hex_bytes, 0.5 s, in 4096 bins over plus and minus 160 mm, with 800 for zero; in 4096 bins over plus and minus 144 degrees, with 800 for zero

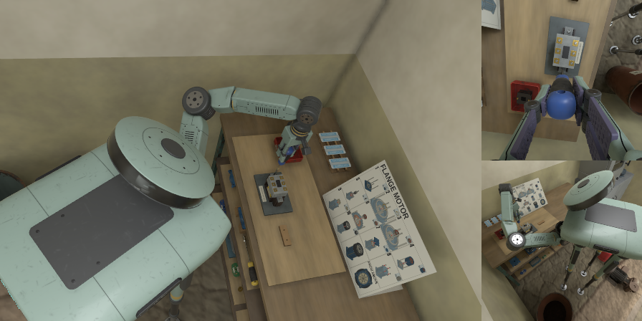R 379 1099 743, 0 100 0, -93 0 -36, 31. Base. Camera 1341, 16 83 53, 98 -19 0

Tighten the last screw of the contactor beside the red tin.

80B8388027FA7FEB8BD14800800800
